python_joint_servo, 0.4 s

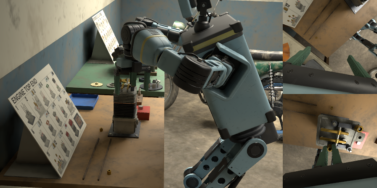R joints 128 11 -90 103 102 -89 -111, 408 20 247, 0 0 -100, 39 -92 0, 13. L joints 143 70 -94 122 -71 103 -5, 389 332 316, 0 0 -100, -86 -51 0, 110. Torso joints 411. Base. Camera 292 1693 760, 4 -95 -32, -100 -6 3
right.servo_j([2.238, 0.197, -1.578, 1.796, 1.782, -1.558, -1.945])
right.gripper.move(0.013)
left.servo_j([2.489, 1.224, -1.634, 2.126, -1.237, 1.798, -0.094])
left.gripper.move(0.110)
torso.move(0.411)
base.move(0.000, 0.000, 0.000)

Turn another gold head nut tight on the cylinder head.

right.servo_j([2.295, 0.200, -1.634, 1.802, 1.823, -1.501, -1.025])
right.gripper.move(0.000)
left.servo_j([2.489, 1.222, -1.634, 2.127, -1.236, 1.798, -0.092])
